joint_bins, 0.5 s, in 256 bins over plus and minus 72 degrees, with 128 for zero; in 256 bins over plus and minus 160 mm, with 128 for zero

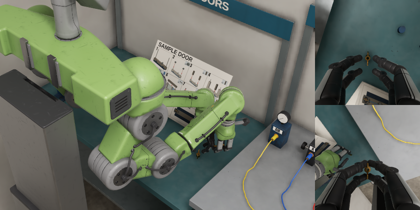R joints 9 -34 88 56 140 134 -114, 461 -220 972, 9 15 -98, -53 -83 -17, 0, tips 19 -6 146, 18 7 147, -18 6 145, -18 -7 145. L joints -31 29 36 10 27 -90 -3, 541 -81 814, 0 0 -100, -49 87 0, 23, tips 18 19 147, 18 -20 146, -18 -20 146, -18 20 147. Torso joints 775. Base. Camera -538 -820 2121, 57 51 -64, 67 -74 1

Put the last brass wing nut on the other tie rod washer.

128 128 128 128 128 128 128 0 128 128 128 128 128 128 128 128 128 128 128 128 128 138 108 128 124 140 124 8 128 123 128 128 132 128 128 132 128 128 123 128 128 128 128 128
